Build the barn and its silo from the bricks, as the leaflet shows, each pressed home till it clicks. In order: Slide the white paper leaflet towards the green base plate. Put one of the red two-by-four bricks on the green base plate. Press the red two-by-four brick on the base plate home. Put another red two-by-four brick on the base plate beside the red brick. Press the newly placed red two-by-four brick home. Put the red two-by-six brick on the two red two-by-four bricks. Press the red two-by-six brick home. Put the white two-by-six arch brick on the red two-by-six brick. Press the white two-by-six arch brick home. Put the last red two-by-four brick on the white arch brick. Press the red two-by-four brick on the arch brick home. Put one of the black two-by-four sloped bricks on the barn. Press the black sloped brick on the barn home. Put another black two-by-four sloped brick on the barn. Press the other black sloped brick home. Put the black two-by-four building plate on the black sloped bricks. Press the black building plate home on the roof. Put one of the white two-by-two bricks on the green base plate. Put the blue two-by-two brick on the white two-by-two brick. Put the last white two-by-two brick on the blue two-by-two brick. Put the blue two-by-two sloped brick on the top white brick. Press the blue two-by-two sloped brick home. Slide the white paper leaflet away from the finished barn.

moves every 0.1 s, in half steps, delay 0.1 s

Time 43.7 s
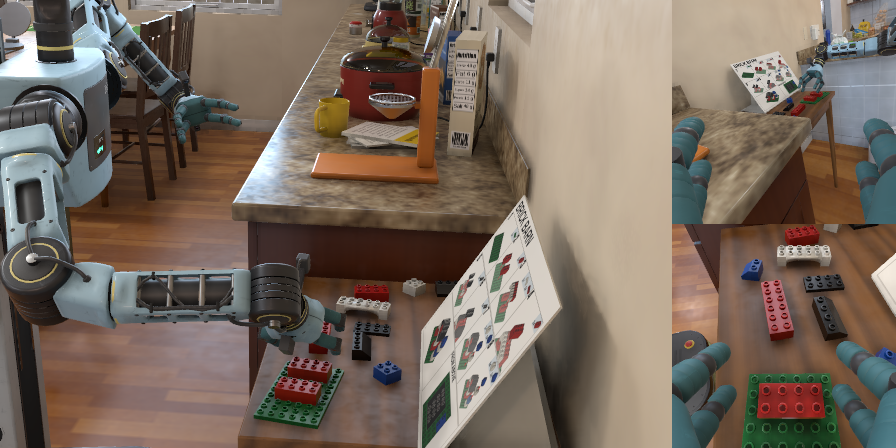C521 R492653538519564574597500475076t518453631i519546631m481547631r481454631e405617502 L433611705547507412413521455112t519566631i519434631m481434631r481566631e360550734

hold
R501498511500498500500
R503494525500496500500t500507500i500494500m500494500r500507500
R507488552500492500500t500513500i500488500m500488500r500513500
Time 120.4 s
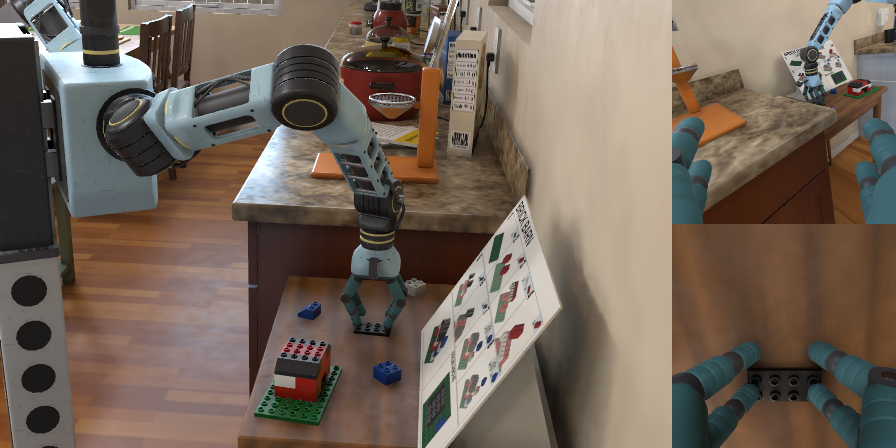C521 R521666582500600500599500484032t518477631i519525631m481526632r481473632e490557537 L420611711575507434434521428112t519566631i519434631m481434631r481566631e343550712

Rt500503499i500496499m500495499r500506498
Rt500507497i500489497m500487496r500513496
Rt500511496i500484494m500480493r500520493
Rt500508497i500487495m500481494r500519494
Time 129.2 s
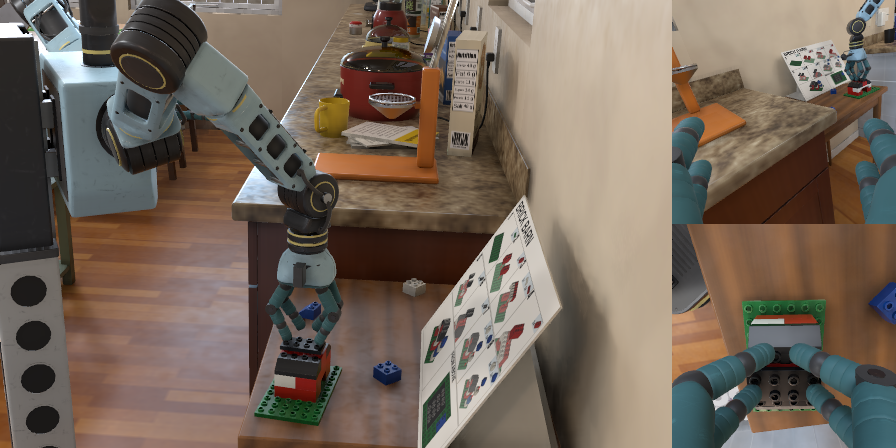C521 R492649534500600500597500477015t518483630i519515629m481525631r481474631e446539506 L420611711575507434434521428112t519566631i519434631m481434631r481566631e343550713

Rm500493499
Rm500492499r500508499
Rm500491498r500509498
Rm500490498r500510498
R500498500500498500500
R501498498m500489497r500511497
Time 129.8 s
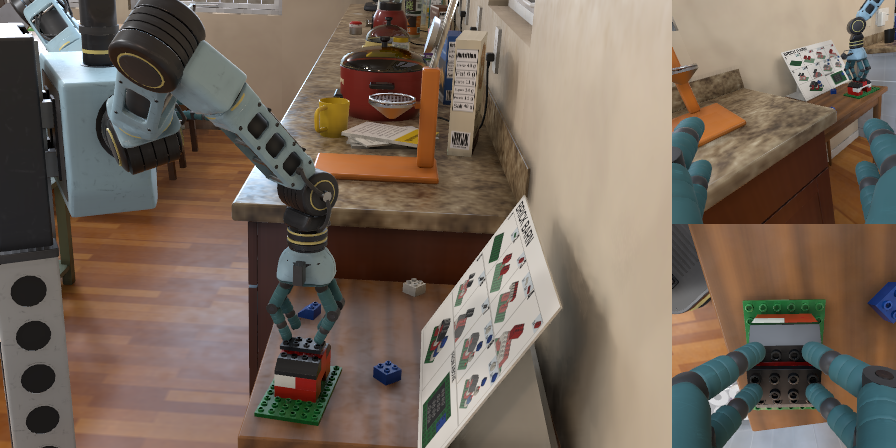C521 R491648534500600500597500477026t518479631i519521631m481525632r481475632e446539506 L420611711575507434434521428112t519566631i519434631m481434631r481566631e343550713

R501500498m500488497r500512497
R500504497500498500500m500487497r500513496
R498506499m500486496r500514496
R498508499
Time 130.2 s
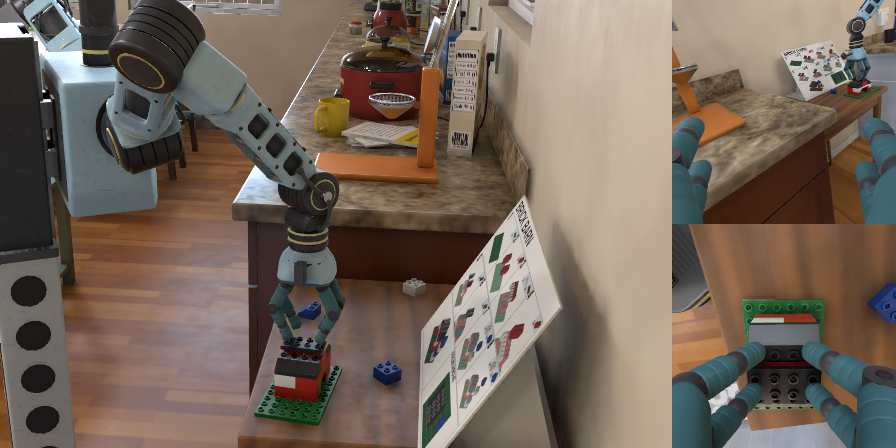C521 R492649534500600500598500478026t518479631i519521631m481525632r481475632e446539506 L420611711575507434434521428112t519566631i519434631m481434631r481566631e343550713

R498508499m500485496r500515495
R498512499m500484495r500516495
R498518499m500483495r500516495
R500524500m500482495r500517495
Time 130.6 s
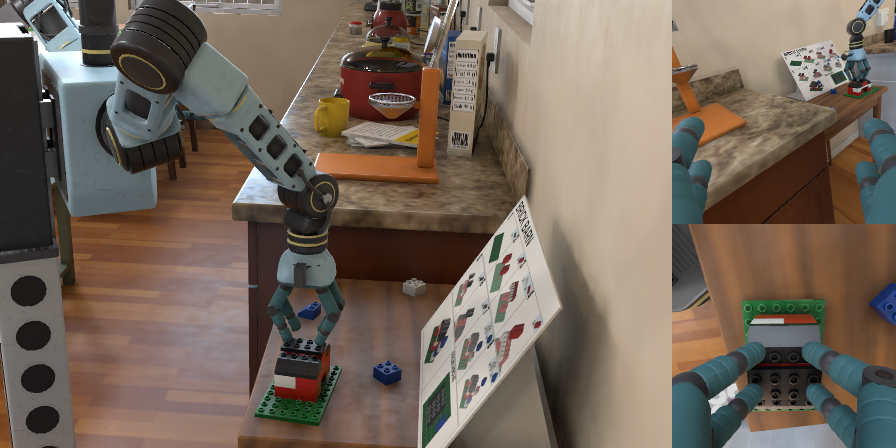C521 R492649534500600499598500478026t518479631i519521631m481526632r481475632e447540506 L420611711575507434434521428112t519566631i519434631m481434631r481566631e343550713

Rt500488500i500512500m500494497r500504497
R501520498t500481500i500519500m500503498r500495498
R501508498m500505498r500492499
R500496497m500508500r500490500
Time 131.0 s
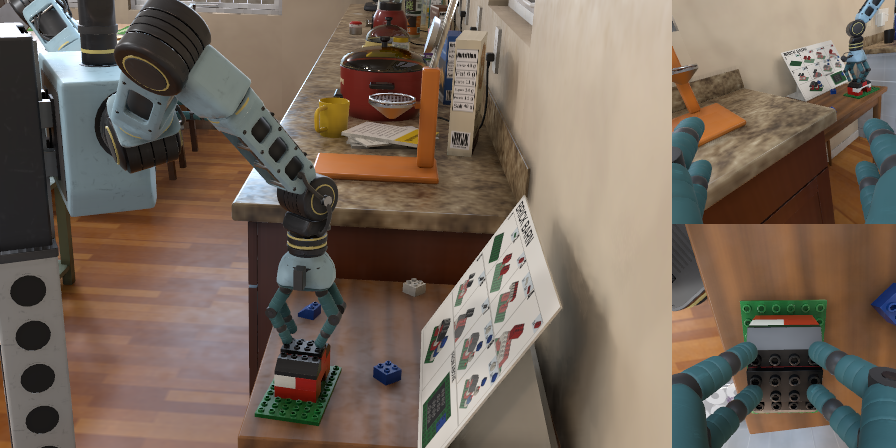C521 R492651534500600498598499478051t518466632i519533631m481526630r481474629e448540506 L420611711575507434434521428112t519566631i519434631m481434631r481566631e343550713

R498490499m500511501r500488501
R498490499m500512501r500488501
Rm500508501
Rr500496501
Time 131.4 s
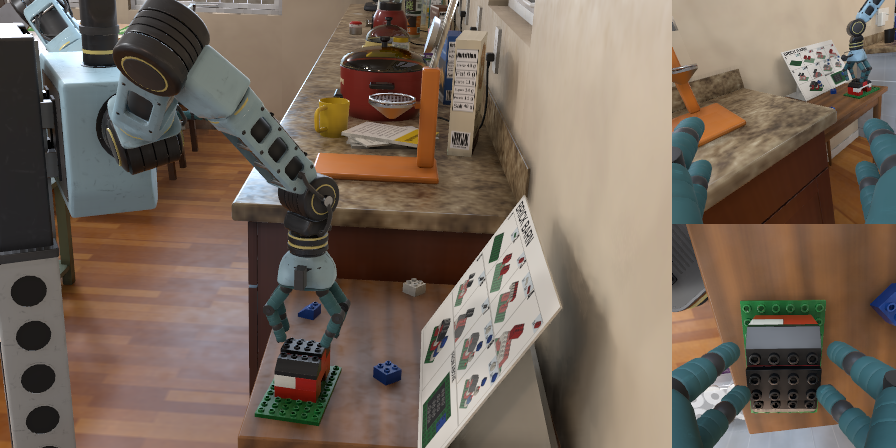C521 R492650534500600499598500478063t518460631i519539631m481537630r481462630e446540506 L420611711575507434434521428112t519566631i519434631m481434631r481566631e343550713

hold
hold
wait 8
R504494498506500499500
R511488496513498497500
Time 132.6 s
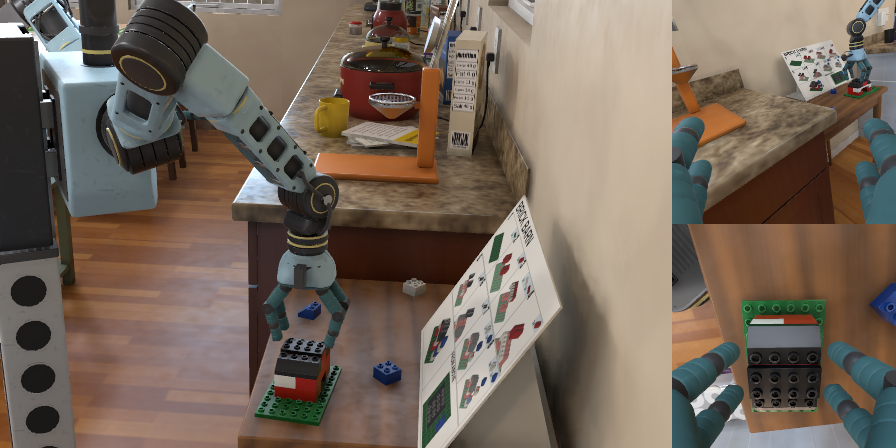C521 R492650534500600500598500478063t518460631i519540631m481540631r481460631e446540506 L420611711575507434434521428112t519566631i519434631m481434631r481566631e343550713

R522486492524498496500
R531488487535498492500
R538492485542500490500
R541496484543500491500
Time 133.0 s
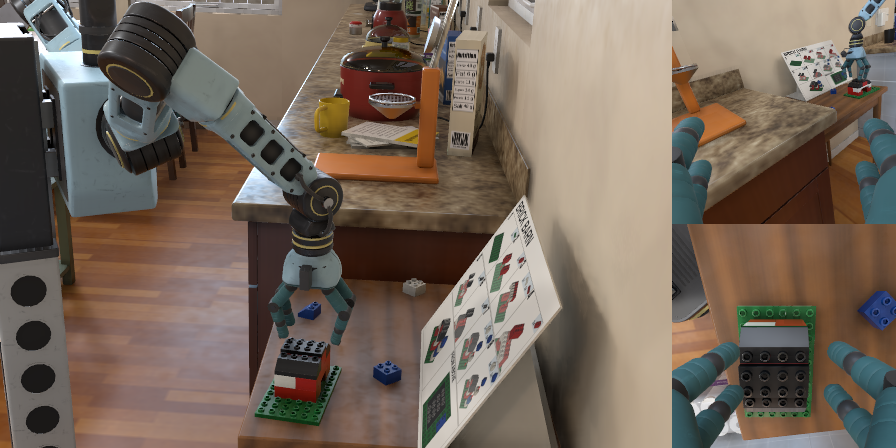C521 R496647533503599514598500479063t518460631i519540631m481540631r481460631e440544501 L420611711575507434434521428112t519566631i519434631m481434631r481566631e343550713

R534506487535500492500
R523516491525500495500
R511526496
R506528499
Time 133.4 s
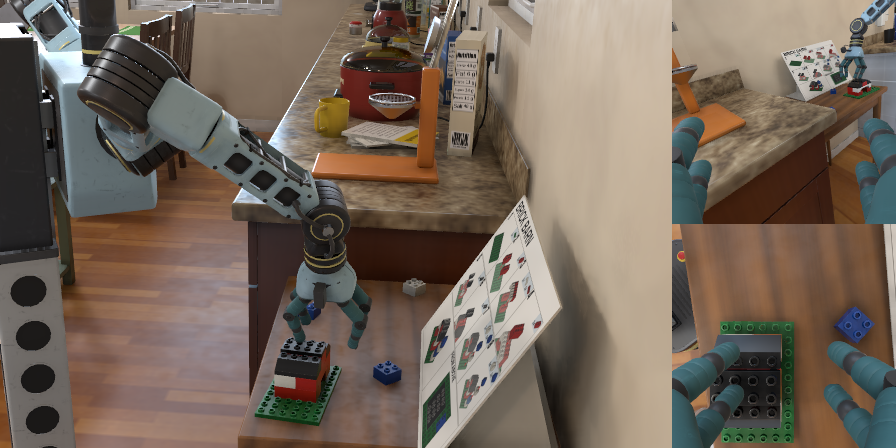C521 R501648531507594533598501479063t518460631i519540631m481540631r481460631e438552497 L420611711575507434434521428112t519566631i519434631m481434631r481566631e343550713

R502532501
R503536503
R503536503r500501502
R503530503r500501504
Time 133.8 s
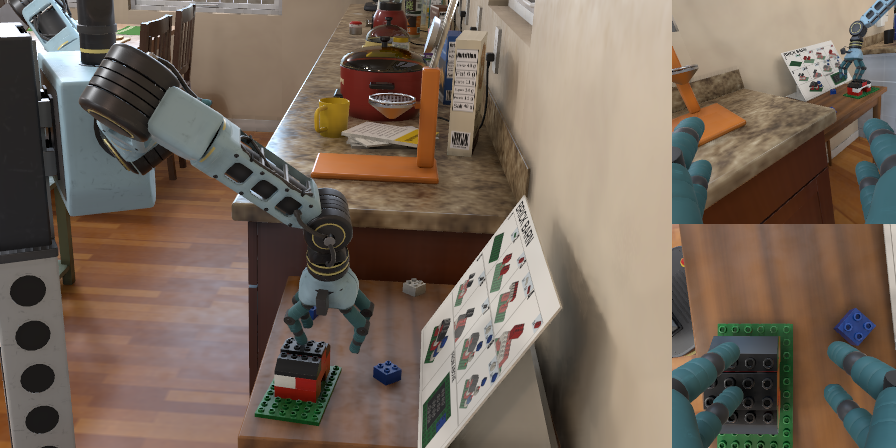C521 R501649532504594533598503479063t518460631i519540631m481540631r481460628e440553496 L420611711575507434434521428112t519566631i519434631m481434631r481566631e343550713

R502510501
R500488500r500501505
R492474501r500501505
R482468503
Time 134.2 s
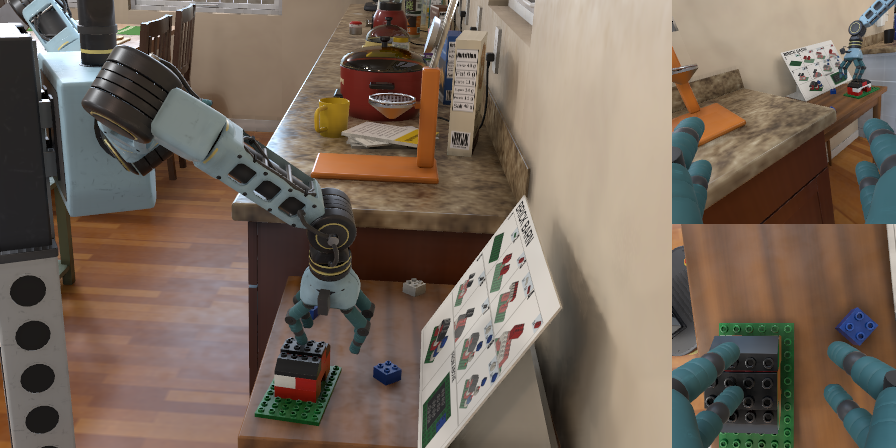C521 R501649531504594533598503479063t518460631i519540631m481540631r481460631e438552497 L420611711575507434434521428112t519566631i519434631m481434631r481566631e343550713

R460468508r500501501
R444478511r500500498
R454488509
R473496504
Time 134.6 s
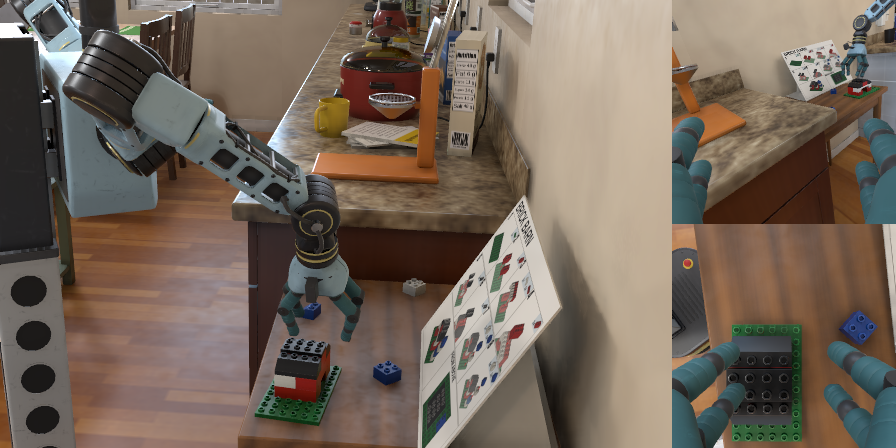C521 R495644533507594533598500479063t518460631i519540631m481540631r481461632e431547499 L420611711575507434434521428112t519566631i519434631m481434631r481566631e343550713

R492500501
hold
hold
hold
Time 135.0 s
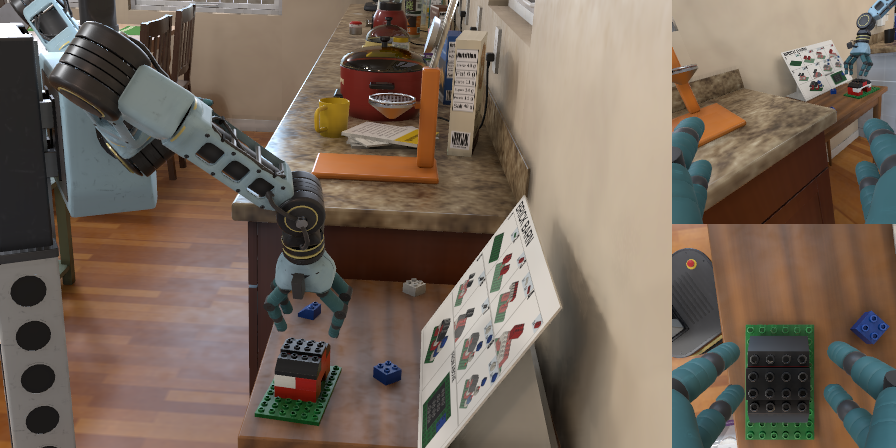C521 R493644533507594533598500479063t518460631i519540631m481540631r481460631e430547499 L420611711575507434434521428112t519566631i519434631m481434631r481566631e343550713

hold
Re494510495
Re487522487
R503500505501502498500t500505500i500495500m500495500r500505500
R510500519504504498500
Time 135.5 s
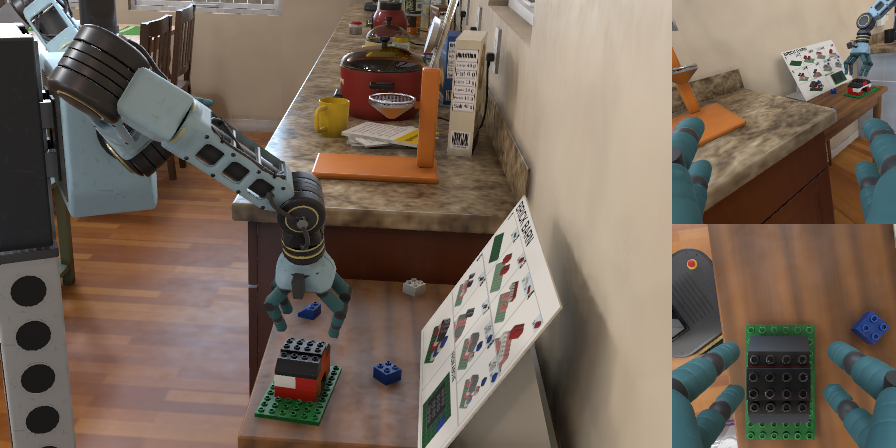C521 R493644533507594534598500479063t518460631i519540631m481540631r481460631e429549497 L420611711575507434434521428112t519566631i519434631m481434631r481566631e343550713

R522498539510508498500t500505500i500495500m500495500r500505500
R538498567514512496500t500505500i500495500m500495500r500505500
R552498588518516494500t500505500i500495500m500495500r500505500
R559498602522520492500t500506499i500491499m500491499r500509499
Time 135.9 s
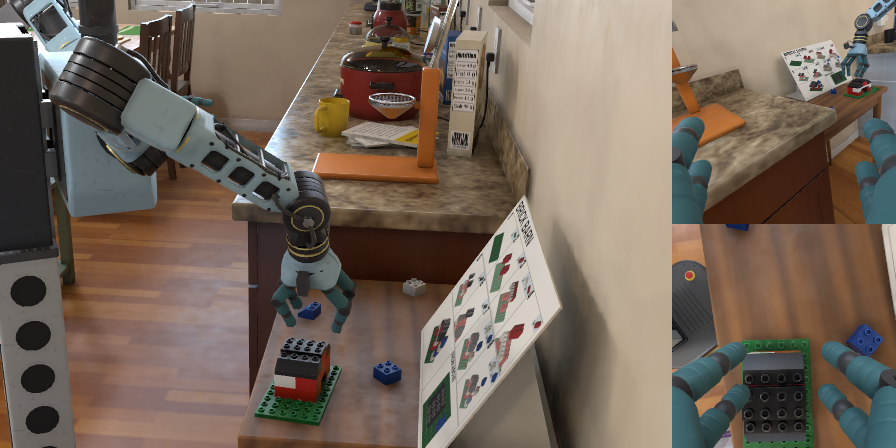C521 R497644541510592538597500474051t518467631i519534631m481534631r481466631e434552496 L420611711575507434434521428112t519566631i519434631m481434631r481566631e343550713

R562498607525522492500t500502500i500498500m500497500r500503500
R563498610525522492500
R563500610524522489500
R563502610524520489500i500501500
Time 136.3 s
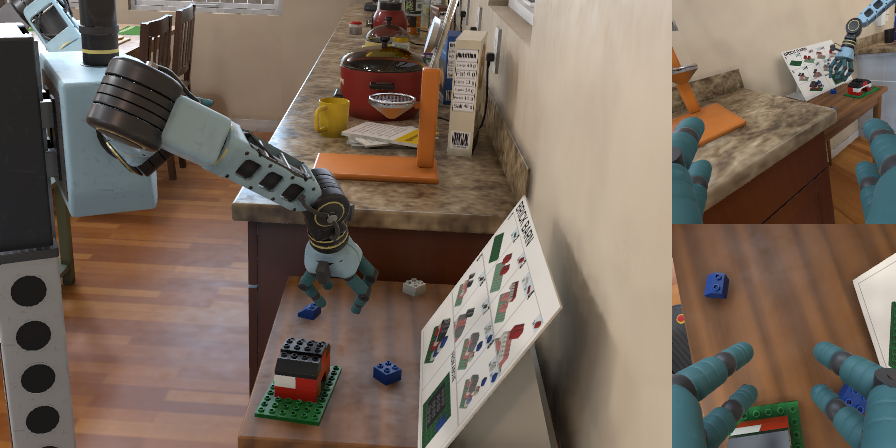C521 R508644558518586547593500463044t518470631i519530631m481529631r481470631e445558495 L420611711575507434434521428112t519566631i519434631m481434631r481566631e343550713

R561506609524520486500m500501500r500499500
R561508609524522486500
R561508609524522486500
R560508610524522486500
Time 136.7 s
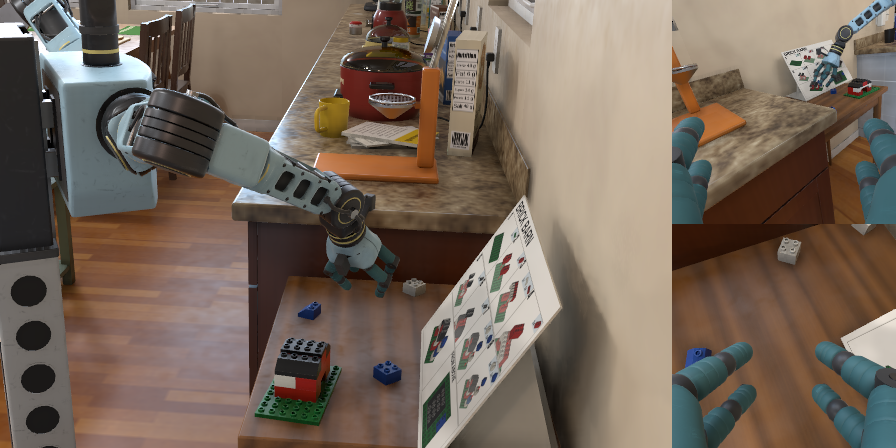C521 R519645576530579554588500452045t518470631i519531631m481530631r481470631e457570496 L420611711575507434434521428112t519566631i519434631m481434631r481566631e343550713

R559510608523522485500
R561514606523522485500
R561518606521524484500
R559520608521524484500
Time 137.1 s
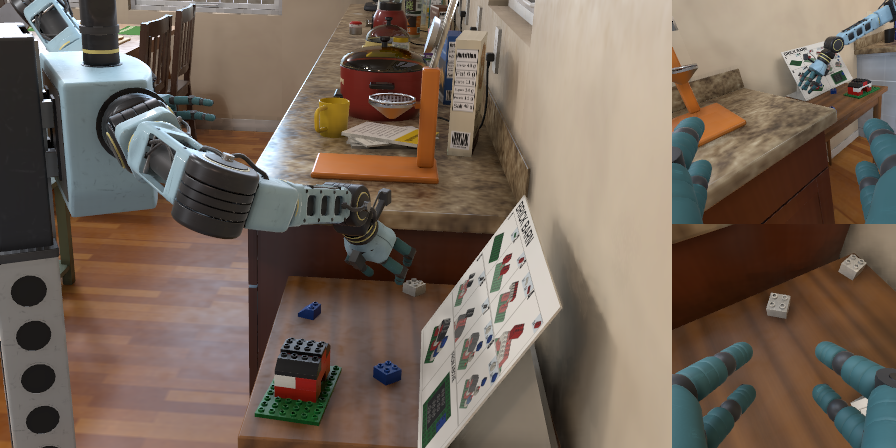C521 R529647594541569560582501443045t518470631i519531631m481530631r481469631e466594501 L420611711575507434434521428112t519566631i519434631m481434631r481566631e343550713

R558520606520522482500
R555520604518522484500
R546520589515518484500
R536516570513516487500e510576570
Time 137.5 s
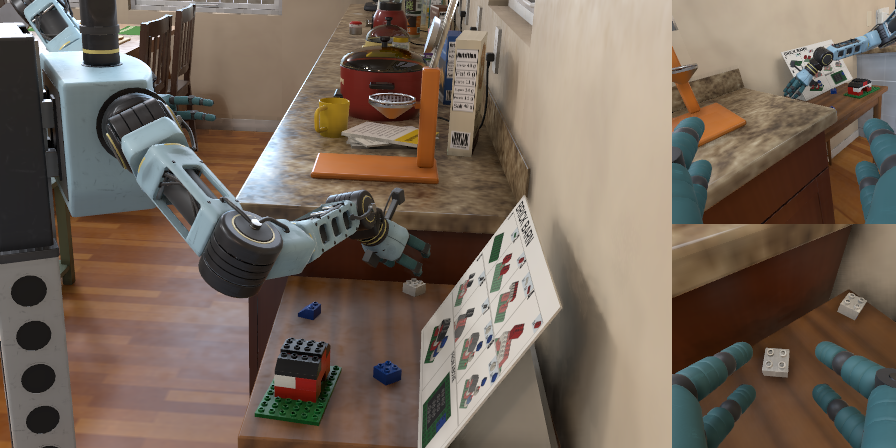C521 R539650612554559561575501433045t518470631i519531631m481530631r481469631e471615515 L421611711575507434434521428112t519566631i519434631m481434631r481566631e343550713

R522510543
R511504522
hold
hold
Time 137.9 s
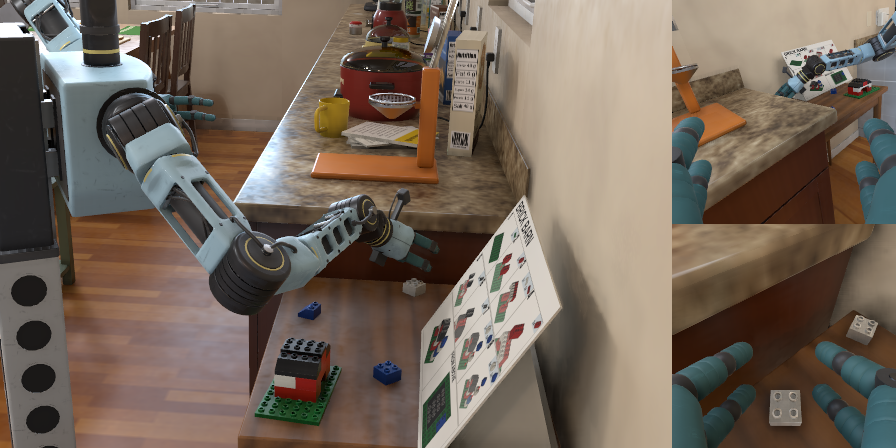C521 R543652619559554560571500430045t518470631i519531631m481530631r481469631e472621520 L420611711575507434434521428112t519566631i519434631m481434631r481566631e343550713

hold
R498514499501502498500
R500528497
R500546497
